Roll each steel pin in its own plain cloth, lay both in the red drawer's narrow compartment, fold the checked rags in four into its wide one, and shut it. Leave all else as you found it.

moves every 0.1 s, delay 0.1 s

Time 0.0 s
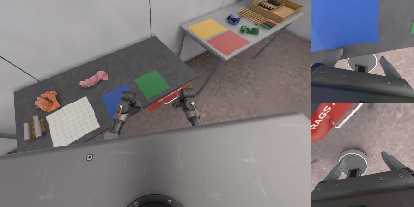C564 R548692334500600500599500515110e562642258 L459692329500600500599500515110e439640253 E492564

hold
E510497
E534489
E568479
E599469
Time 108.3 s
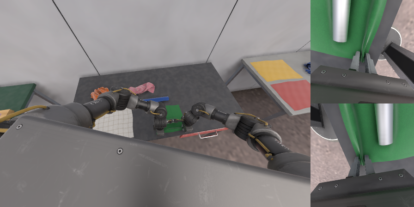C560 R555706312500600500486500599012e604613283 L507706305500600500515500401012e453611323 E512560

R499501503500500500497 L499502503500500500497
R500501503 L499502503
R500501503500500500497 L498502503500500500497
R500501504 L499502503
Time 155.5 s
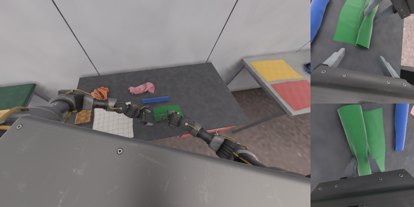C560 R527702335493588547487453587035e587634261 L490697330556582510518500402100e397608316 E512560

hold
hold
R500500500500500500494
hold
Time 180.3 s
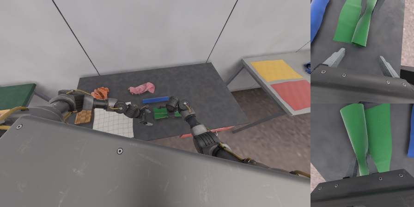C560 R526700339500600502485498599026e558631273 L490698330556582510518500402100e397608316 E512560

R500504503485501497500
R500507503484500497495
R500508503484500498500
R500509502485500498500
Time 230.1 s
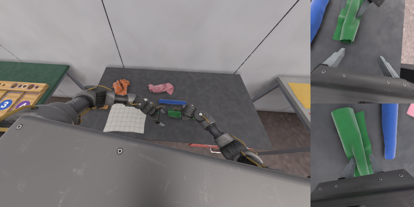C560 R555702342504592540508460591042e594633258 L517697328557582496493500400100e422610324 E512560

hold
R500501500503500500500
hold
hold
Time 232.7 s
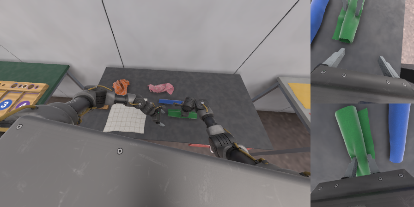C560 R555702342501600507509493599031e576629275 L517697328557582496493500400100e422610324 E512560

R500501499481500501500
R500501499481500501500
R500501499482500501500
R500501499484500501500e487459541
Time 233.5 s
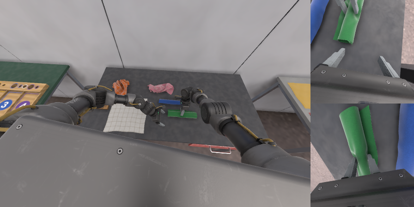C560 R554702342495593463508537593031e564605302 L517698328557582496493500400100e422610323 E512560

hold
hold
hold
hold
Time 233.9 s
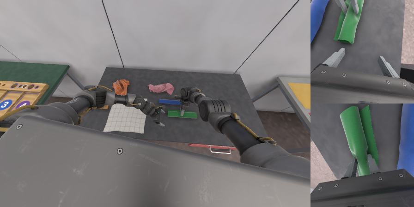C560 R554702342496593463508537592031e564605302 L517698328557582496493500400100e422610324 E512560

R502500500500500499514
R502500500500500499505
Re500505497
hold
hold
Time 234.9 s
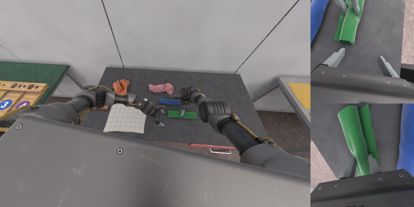C560 R555702341497593463509537592036e564606301 L517698328557582496493500400100e422610324 E512560

R501501503513501499500
R502502500517500498500
R501501499518500498500
R500501499518500499500
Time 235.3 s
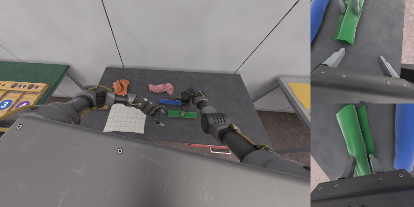C560 R555703343499598482510518598042e569621287 L516698328557582496493500400100e422610324 E512560

R499501500518500499500
R500501500518500499500
R500500500518500499500
R500499500518499498500
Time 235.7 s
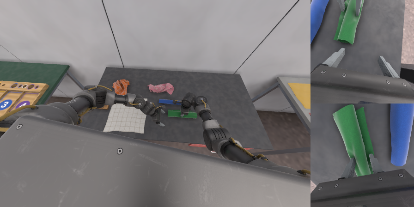C560 R556703343501600506510494599042e574631272 L517698328557582496493500400100e423610324 E512560

R500499500518499498500
R499499500518500499500
R499499500518500499500
R499499500516500499500
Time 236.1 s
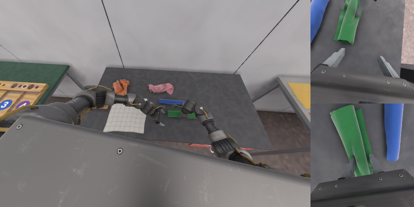C560 R555702343503596529509470595042e585634261 L517698328557582496493500400100e422610324 E512560

R500500499513500499497
R500500499511500499500
R500500499510500499500
R500500500507500500500
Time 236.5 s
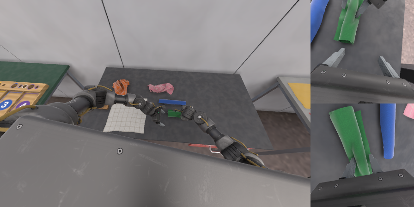C560 R555702343505590544509456589039e594633256 L517698328557582496493500400100e422610324 E512560

R500500500
hold
hold
hold
hold
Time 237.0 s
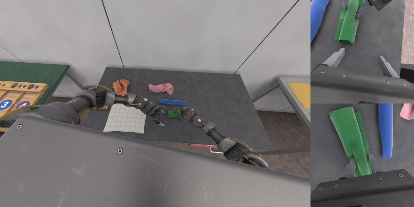C560 R555702343504588547509453588039e595633256 L517698328557582496493500400100e422610324 E512560

R500501499500500500494
hold
R500501499
R500500500500500500494
hold
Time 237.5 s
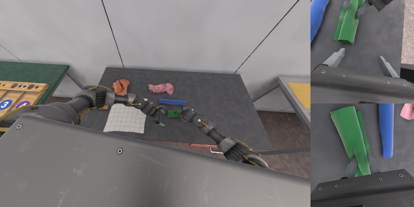C560 R555702342504588546509453588031e595633256 L517698328557582496493500400100e422610324 E512560

R500500500
hold
R500500500500500500494
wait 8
R500500500494500500500
R500500501487500501500
R500501501482500501500
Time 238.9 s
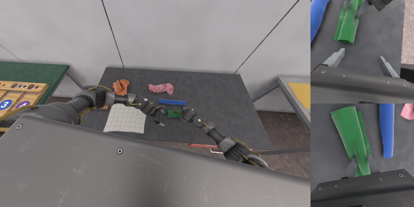C560 R555702342504591542509458590031e591634257 L517698328557582496493500400100e422610324 E512560

R500501500481500501500
R500501499482500501500
R501501499482500502500
R501501499482500502500
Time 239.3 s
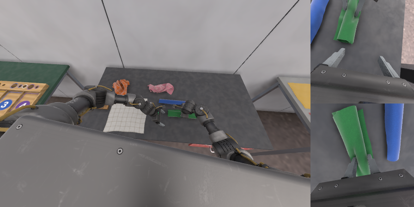C560 R555702342502598519509481598031e579633266 L517698328557582496493500400100e423610324 E512560

R500501499481500501500
R500501499481500501500
R500501499481500501500
R500501499482500502500
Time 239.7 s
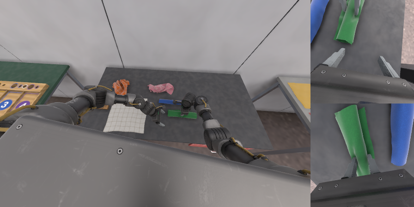C560 R555702343499600494510507599031e571625282 L517698328557582496494500400100e422610324 E512560

R500501499482500502500
R500501499484500501500
R501501501486500500500e485463534
R501501500489500500500
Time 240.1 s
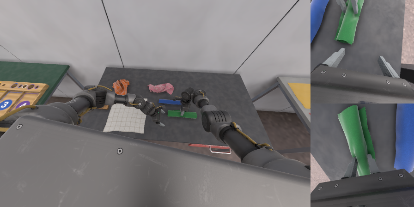C560 R555702342497596471509529595031e567610298 L517698328557582496494500400100e422610324 E512560

R501500499493500500500
hold
R503500500
hold
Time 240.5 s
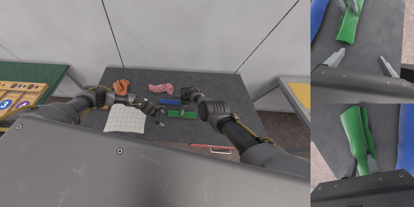C560 R555702342496593463508538592031e564605301 L517698328557582496493500400100e423610324 E512560

hold
hold
hold
R501500500500500500514
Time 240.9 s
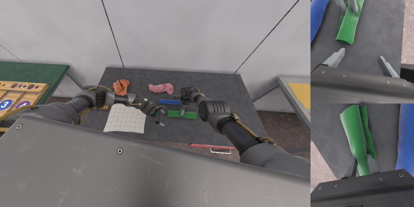C560 R555702342496593463509537592031e564605301 L517698328557582496493500400100e422610324 E512560

R501500500500500500505
Re499503497
hold
hold
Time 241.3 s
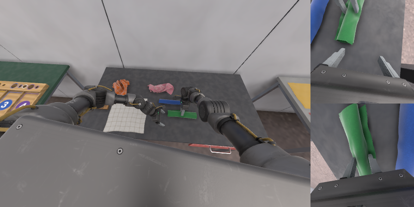C560 R555703342496593463509538592036e563606301 L517698328557582496493500400100e422610324 E512560

hold
hold
R499501503506500500506e508519485
R500501503512500499500
R502502501516500498500
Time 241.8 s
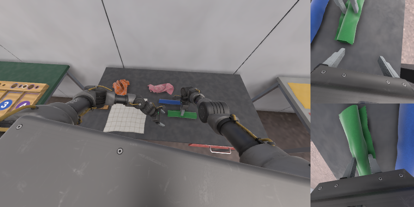C560 R555703343497594467509533594036e566613295 L517698328557582496493500400100e423610323 E512560

R502501499517500498504
R501501499518500499500
R500500500518500499500
R500500501518500499500
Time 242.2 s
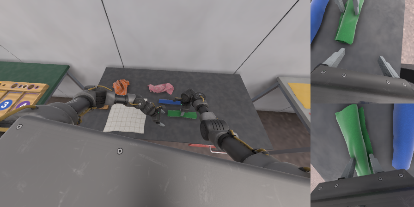C560 R555703343499599490509510599043e569627279 L517698328557582496493500400100e422610324 E512560

R500500501518501498500
R501500500518501498500
R500499500518500499500
R500499500518499499500
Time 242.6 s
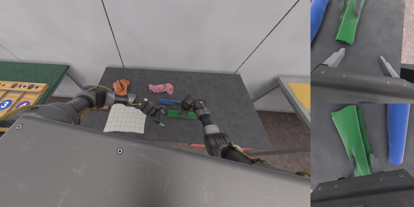C560 R555703344502599514510486599043e577634265 L517698328557582496493500400100e422610324 E512560

R499499501518500499500
R500499500516500499500
R500499499514500499497
R500500499511500499500
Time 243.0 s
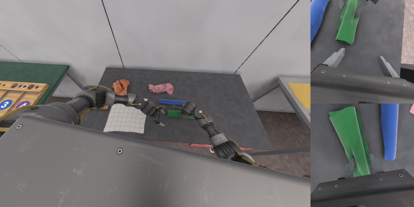C560 R555702344504593535509465593043e588635257 L517698328557582496493500400100e422610324 E512560

R499500499510500499500
R499500499508500499500
R500500499
hold
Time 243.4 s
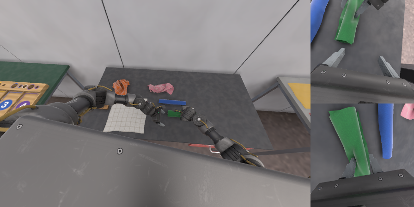C560 R555702343505588546509453588040e593634255 L517698328557582496493500400100e422610324 E512560

hold
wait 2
R500501499500500500494
R500502499
R500502499
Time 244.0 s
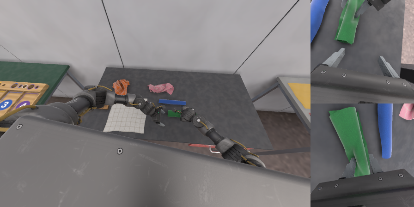C560 R555702343505588547509453588040e593634255 L517698328557582496493500400100e422610324 E512560

R500501500500500500494
hold
R500500500500500500494
hold
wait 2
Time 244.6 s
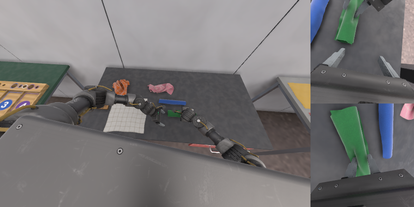C560 R555702343505588547509453588031e593634254 L517698328557582496493500400100e422610324 E512560

R500501501494500501500
R500501502487500501500
R501501502483500502500
R501501502483500502500
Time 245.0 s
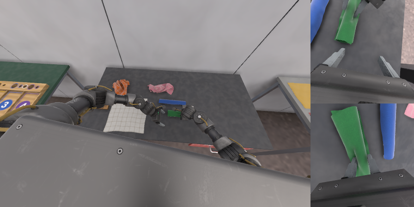C560 R555703344504594534509466593031e586635258 L517698328557582496493500400100e422610324 E512560

R501501501483500502500
R501501501484500501500
R501501500484500501500
R500501500483500501500
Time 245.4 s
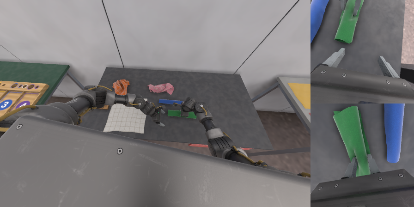C560 R555703344501599513510487599031e576633268 L517698328557582496493500400100e423610324 E512560

R500501500483500501500
R500501501483500501500
R500501501483500501500e488475537
R500501501483500502500
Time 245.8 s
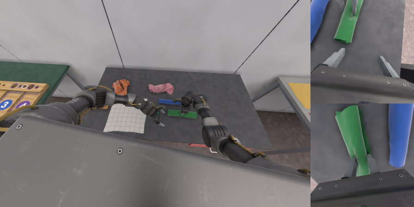C560 R555703344499599490510510599031e570624282 L517698328557582496494500400100e422610324 E512560

R499501501483500502500
R500501501484500501500
R501501500490500500500
R501501499496500500500
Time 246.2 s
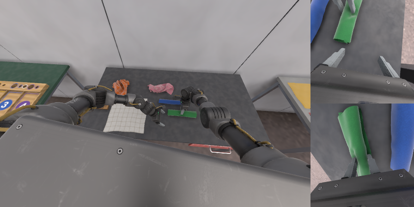C560 R555702345497595470509531595031e566608299 L517698328557582496494500400100e422610323 E512560

hold
hold
hold
hold
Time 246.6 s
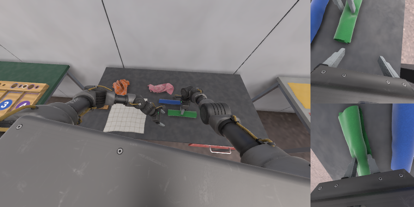C560 R555702345497595469509531595031e565608300 L517698328557582496493500400100e422610324 E512560

hold
R500500500500500500514
R500500500500500500505
hold
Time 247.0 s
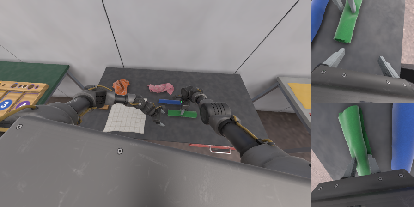C560 R555702344497595469509531595045e566608299 L517698328557582496493500400100e422610324 E512560

R501499501500500500494
hold
hold
R500500500500500500497
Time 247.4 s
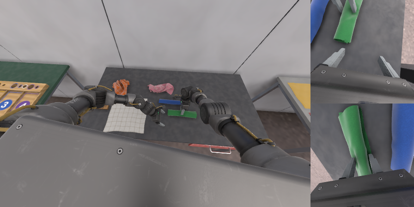C560 R555702345497595469509531595039e566607300 L517698328557582496493500400100e422610324 E512560

hold
hold
hold
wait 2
R500501502503500499506e503511491
